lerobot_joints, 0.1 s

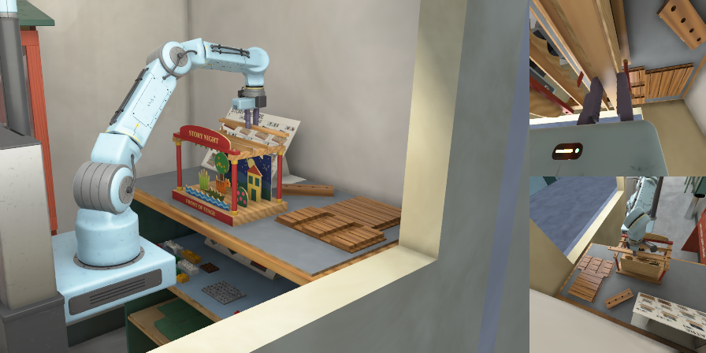R joints -31 45 -35 61 -6 97 62, 660 160 276, 0 -1 -100, 100 -2 0, 21. Torso joints 586. Camera -467 -1150 603, 64 71 -28, 75 -67 1
{"j1.pos": -31.2, "j2.pos": 44.7, "j3.pos": -34.8, "j4.pos": 60.6, "j5.pos": -6.1, "j6.pos": 97.3, "j7.pos": 62.3, "grip.pos": 29, "t1.pos": 586.1}

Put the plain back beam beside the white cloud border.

{"j1.pos": -31.2, "j2.pos": 48.0, "j3.pos": -34.2, "j4.pos": 54.9, "j5.pos": -6.3, "j6.pos": 100.0, "j7.pos": 63.8, "grip.pos": 0, "t1.pos": 586.1}
